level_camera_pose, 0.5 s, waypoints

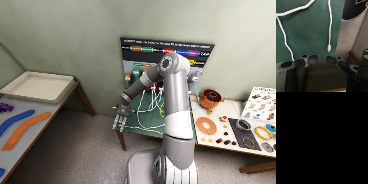R -135 858 471, -22 97 -7, -23 -12 -97, 24, tips 0 -24 158, 30 125 157, 0 23 160, -30 125 157. Base. Head -8 48. Camera 1712, 0 74 67, 100 0 0
R466714368478597493477488403024t500500500i500500500m500500500r500500500 B500500500 E500500

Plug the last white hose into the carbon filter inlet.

R461717358481598490499489401024t500501501m500499500
